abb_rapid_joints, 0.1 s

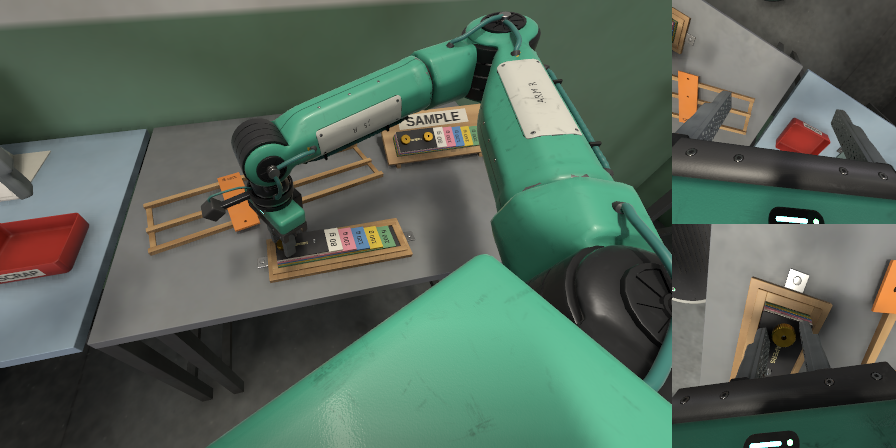R joints 99 42 -104 125 -89 80 -15, 449 -145 54, -1 0 -100, 99 12 0, 33. L joints 117 40 -84 112 -62 104 -104, 462 152 319, 0 0 -100, 0 100 0, 110. Torso joints 547. Base. Camera 119 -43 513, 53 -36 -77, -56 -83 0
T_ROB_R: MoveAbsJ [98.8,42.2,-103.8,125.1,-89.0,79.6,-14.9], vmax, fine, tool0;
T_ROB_R: g_MoveTo 33.4;
T_ROB_L: MoveAbsJ [116.9,40.4,-83.7,111.5,-61.7,103.7,-104.2], vmax, fine, tool0;
T_ROB_L: g_MoveTo 110.0;
Set_torso [546.6];
Set_base [0.0,0.0,0.0];

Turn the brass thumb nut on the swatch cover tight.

T_ROB_R: MoveAbsJ [98.8,42.1,-103.7,125.0,-88.8,79.6,-41.8], vmax, fine, tool0;
T_ROB_L: MoveAbsJ [117.0,40.4,-83.6,111.4,-61.6,103.8,-104.2], vmax, fine, tool0;
Set_base [0.1,0.0,0.0];
